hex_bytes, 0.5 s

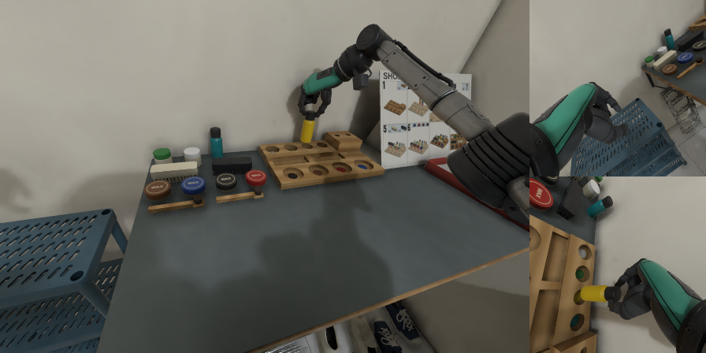R 155 179 605, 11 91 41, -97 1 24, 13, tips 15 28 124, 15 67 125, 6 45 63, -10 43 56, -22 42 51. L -408 163 125, 8 96 26, 12 25 -96, 14, tips 15 -26 124, 15 -68 125, 6 -43 74, -10 -40 66, -21 -39 60. Base. Head -17 22. Camera 323, 4 58 82, 100 -7 0

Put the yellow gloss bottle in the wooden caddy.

80179489E80E80682BFFF800800800800800800800800800800800800800800800800800800800800800D95800800800800800800800800800800800800800800800800800800800800
